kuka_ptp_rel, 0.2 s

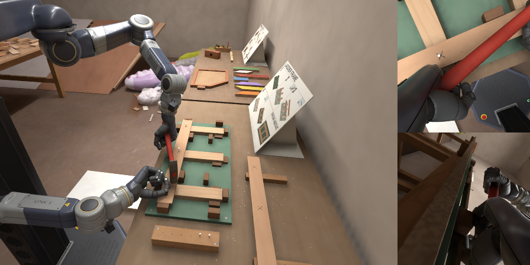R joints 19 -10 -23 95 -99 50 11, 475 -10 45, 94 28 -20, -27 96 8, 0, tips 17 39 107, 19 50 108, 6 40 64, -9 37 59, -21 38 54. L joints 46 93 -114 94 108 -66 55, 374 155 67, -72 -29 -63, -64 -7 77, 0, tips 35 -65 102, 20 -42 64, 5 -40 64, -10 -37 60, -22 -34 57. Torso joints 544. Base. Camera 597 -510 573, -7 83 -55, 99 10 3

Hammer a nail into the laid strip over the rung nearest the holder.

; hold
